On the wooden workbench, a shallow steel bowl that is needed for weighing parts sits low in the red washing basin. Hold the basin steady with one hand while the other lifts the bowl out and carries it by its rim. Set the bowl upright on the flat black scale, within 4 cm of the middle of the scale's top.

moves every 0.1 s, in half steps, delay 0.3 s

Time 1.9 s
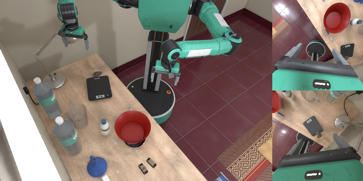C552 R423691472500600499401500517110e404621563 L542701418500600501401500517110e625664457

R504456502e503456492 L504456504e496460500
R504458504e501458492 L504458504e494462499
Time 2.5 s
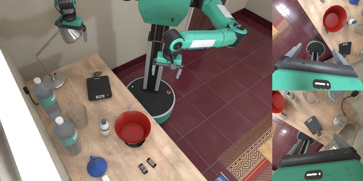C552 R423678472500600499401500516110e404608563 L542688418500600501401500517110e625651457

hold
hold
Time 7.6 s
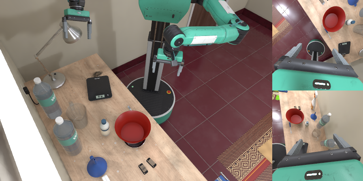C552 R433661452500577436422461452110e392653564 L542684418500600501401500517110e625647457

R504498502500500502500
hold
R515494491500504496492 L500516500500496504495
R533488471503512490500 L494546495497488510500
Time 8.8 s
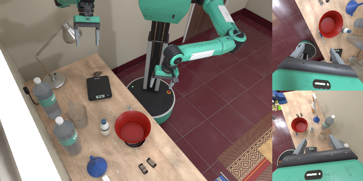C552 R448660435501582442408478467081e400654536 L537709413485599497401485496091e629663458

R533582471505516488494e521534472 L481596486496478520494
R528586474505514488500e520540476 L483596484496476520500
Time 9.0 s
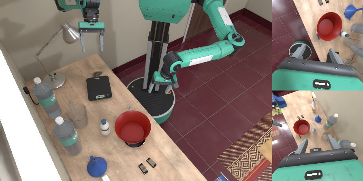C552 R454664430501583445405485475072e403656529 L536719412479598494403478488085e630669459

R530586477503514488494e520540478 L485598485496476518493
R528584476503514488500 L485592485494476518500
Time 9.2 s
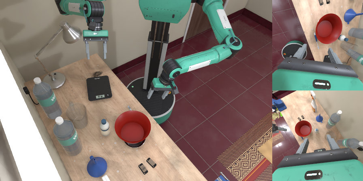C552 R458673426502584446402490481066e405659526 L534730411474596490406473479078e630675461

R528580478503514488496 L485588487494478518495
R526570482503512490500 L489578487497480516500
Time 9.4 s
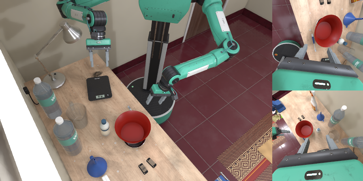C552 R461682423503586448401495487060e408663523 L532741409468594487410466472072e630682463

R519548488503508494500 L493556491497486512500
hold
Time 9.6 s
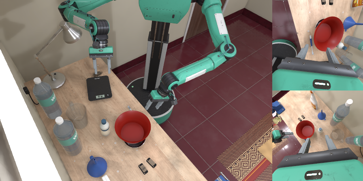C552 R463692420504586449400499492054e409667521 L530751407464592483415460465065e629688465

R502500502 L500500502
hold
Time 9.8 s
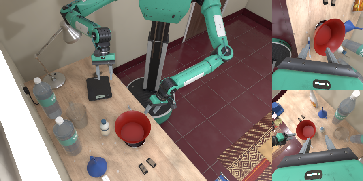C552 R466700417505587450400503496050e411671520 L529760405460589479421455459060e628694467

hold
hold
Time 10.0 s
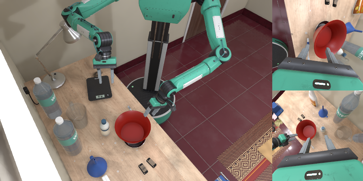C552 R467703416505587451400505498050e412672519 L528763405459588477423453457060e628696468

L504498500
R506496503
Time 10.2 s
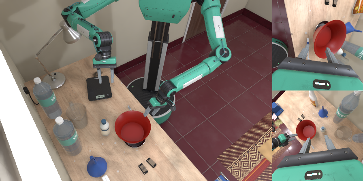C552 R467703417505587451400504498050e412672519 L528763405459588477423453457060e628696468

L504496502
hold
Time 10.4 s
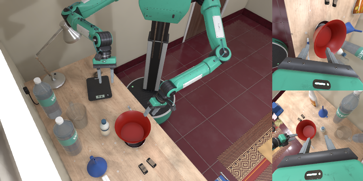C552 R467703417505587451400504498050e412672519 L528763405459588477423453457060e628696468

hold
R502496502
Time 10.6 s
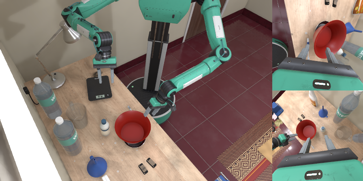C552 R467702417505587451400504498050e412672519 L528763405459588477423453457060e628696468

L504500502500500500497
L506514501
L508528501500500500493
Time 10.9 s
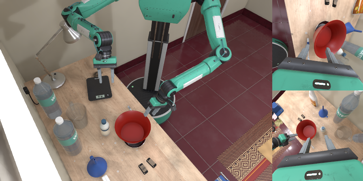C552 R467702417505587451400504498050e412672519 L528763405459588477423453457060e628696468

L500538498
L491540493500500500485
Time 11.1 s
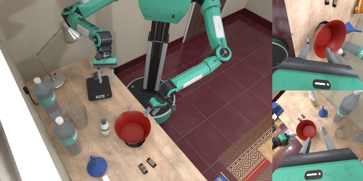C552 R467702417505587451400504498050e412672519 L528763405459588477423453457057e628696468

L483544490
L479544490500500500495
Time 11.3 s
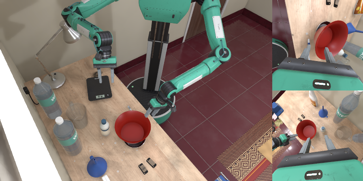C552 R467702417505587451400504498050e412672519 L529766405459588477423453457050e627697468

L484532495
L492518497
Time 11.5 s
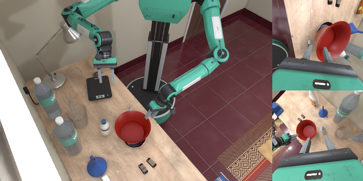C552 R467702417505587451400504498050e412672519 L528771404459588477423453457035e625699469

L500506500
L502502502
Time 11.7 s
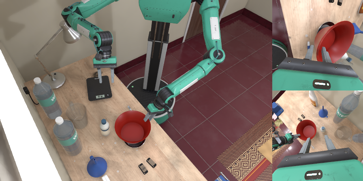C552 R467702417505587451400504498050e412672519 L526776402459588478423453457030e620701470

L502498502
L502498502500500500470
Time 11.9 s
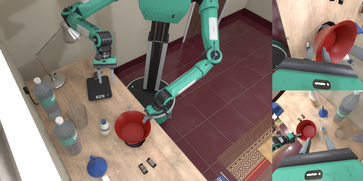C552 R467702417505587451400504498050e412672519 L524778402459588477423453457030e617702470

hold
hold
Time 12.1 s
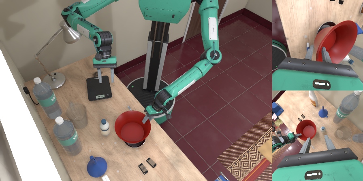C552 R467702417505587451400504498050e412672519 L524779402459588477423453457030e617702470

hold
R510516499500506496500 L506486503
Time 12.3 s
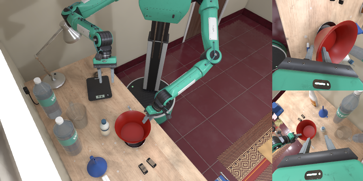C552 R467702417505587451400504498050e412672519 L524779402459588477423453457020e617702470

R521546494501514490500 L512464501500498502500
R531576489503522486497 L533452493500492502500
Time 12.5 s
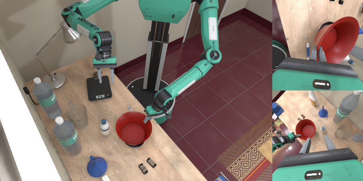C552 R467702417505587451400504498050e412672519 L524779402459588477423453457007e617702470

R537592487503526484500e529546485 L564458484500486502500
R541600486502528482500e533550485 L590470476500480502500
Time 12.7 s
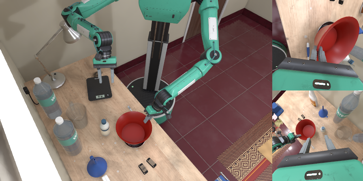C552 R467703417505587451400506499050e413673519 L524778402459589477422453457007e617701470

R541602486502530480500 L603478475500478500500
R541600488502530480500 L603484475500478500500
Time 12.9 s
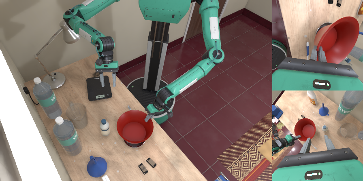C552 R470711415506587451401511507047e415677518 L527773401460588476424453455007e621699469

R539602485502530480500 L601484473500478502500
R537602485502528480497 L594484476500478502500
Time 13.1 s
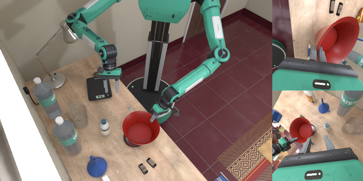C552 R474722413507587452403517517047e418682516 L536770398461588473427453450007e629698469

R537600485504528482500e551554487 L580486481500482500500
R537602485504530482500e555552487 L555490487498488500500
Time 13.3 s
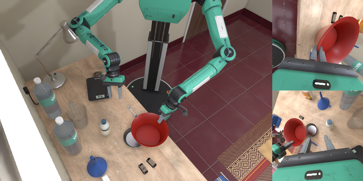C552 R478733411508587452407524528047e422689515 L547768396464588470431453444007e636696470

R537602485502530480500e559554489 L525494494
R537604485502530480497e563554492
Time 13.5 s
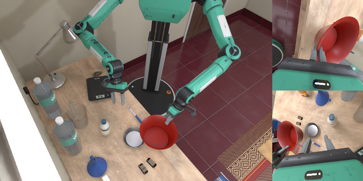C552 R482744409509587452412530538045e427695515 L557767393466588468437453439007e643695472

R537602485502528480500
R535594485502526482500
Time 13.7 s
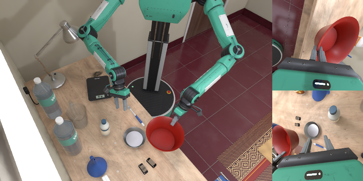C552 R486755408510587452419535548044e432701513 L564766391468588466439453436007e647694472

R529580489501524484500
R521554494501518490500
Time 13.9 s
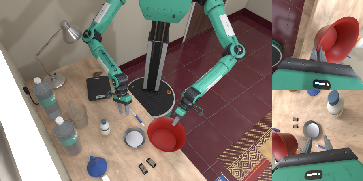C552 R490767406511587452428540557041e439706513 L565766391468588466440453436007e648694473

R510524499
R502502500
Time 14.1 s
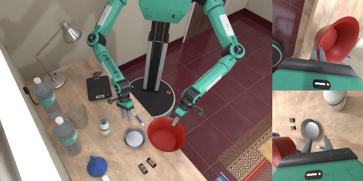C552 R494777404512587452437544564041e446712512 L564766391468588466440453436007e648694473

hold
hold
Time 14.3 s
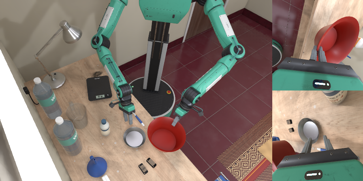C552 R496784403513587452443546568041e451715512 L564766391468588466440453436007e648694473

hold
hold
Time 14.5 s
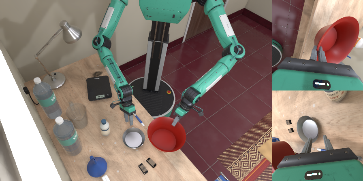C552 R497785403512587452444546569041e451715512 L564766391468588466440453436007e648694473

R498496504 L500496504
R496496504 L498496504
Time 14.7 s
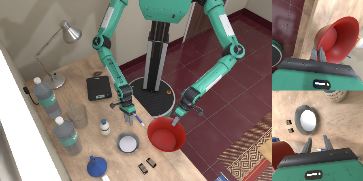C552 R497785403512587452444546568041e451715512 L564766391468588466440453436007e648694473

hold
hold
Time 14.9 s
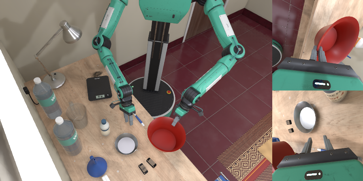C552 R497785403512587452444546568041e451715512 L564766391468588466440453436007e648694473

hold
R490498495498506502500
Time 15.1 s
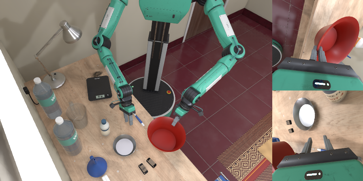C552 R496785403512587452444546568041e451715512 L564766391468588466440453436007e648694473

R479498484495512506500
R466498475491518511500
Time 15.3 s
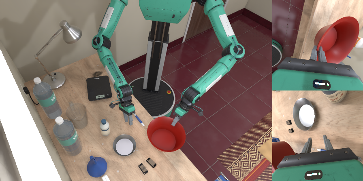C552 R496785403512587452444546568041e451715512 L564766391468588466440453436007e648694473

R460498470491524513497
R455502466491526513500e530492475
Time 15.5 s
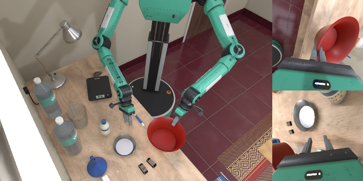C552 R495785402510586450445546570041e451715512 L564766391468588466440453436007e647694473

R457506464491524513492e539488471
R465518463493518511500e551490468
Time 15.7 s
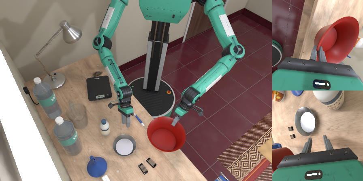C552 R491785399503585447448546572041e453715511 L564766391468588466440453436007e647694473

R479532464495510506491e563490463
R489542467e576488461
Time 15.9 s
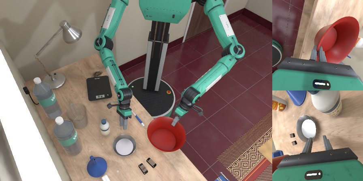C552 R486785394494583445453546575032e455714509 L564766391468588466440453436007e647694473

R493540471498500502497e584482459
R496528482
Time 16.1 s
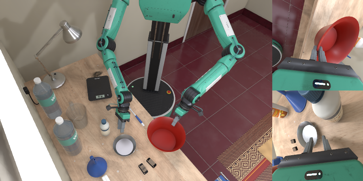C552 R483788390488582444456546577023e459713506 L564766391468588466440453436007e647694473

R497516492
R498504500
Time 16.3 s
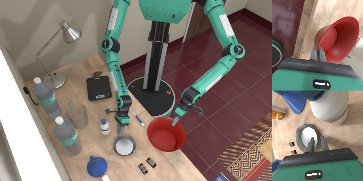C552 R482793386487582444456546577020e466713503 L564766391468588466440453436007e648694473

hold
hold
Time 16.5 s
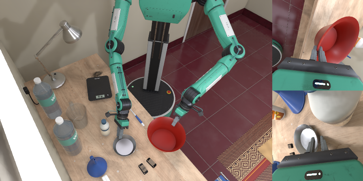C552 R481796384487581443456546577020e473711499 L564766391468588466440453436007e648694473

R501496506500500500480
hold
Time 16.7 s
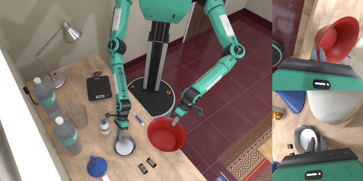C552 R481797384487581443456547577020e476710498 L564766391468588466440453436007e648694473

hold
hold
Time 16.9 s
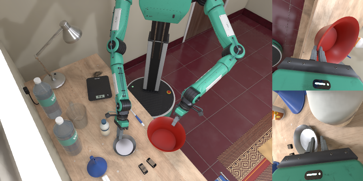C552 R481797384487581443456547577020e476710498 L564766391468588466440453436007e648694473

R497494506
R497478506
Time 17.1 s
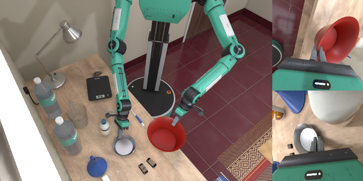C552 R481797383487581443456547577003e477710498 L564766391468588466440453436007e648694473

R499460506
R501446512500502498500
R502444520
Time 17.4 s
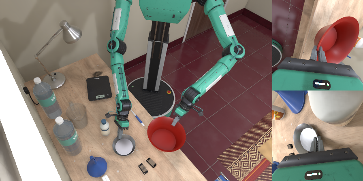C552 R481797384487581443456546577003e477710498 L564766391468588466440453436007e648694473

R503456536498504500500
R504472547498508500500
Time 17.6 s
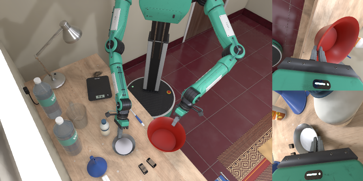C552 R481793384486581443456546577003e472710499 L564766391468588466440453436007e648694473

R503488534500506500500
R503494514
